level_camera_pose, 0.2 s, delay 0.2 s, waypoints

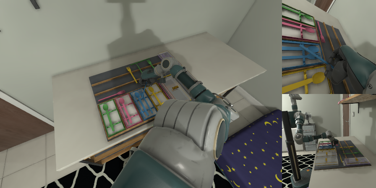R 30 596 486, -8 100 1, -97 -8 22, 0, tips 18 36 106, 20 54 108, 7 45 65, -10 42 58, -21 41 53. Base. Head -56 55. Camera 656, 0 82 57, 100 0 0
R507649371492600501403492522000t500500500i500500500m500500500r500500500l500500500 B500500500 E500500

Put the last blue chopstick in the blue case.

R508649366491600499400491504000t501503499i500498499l501500500 E501500
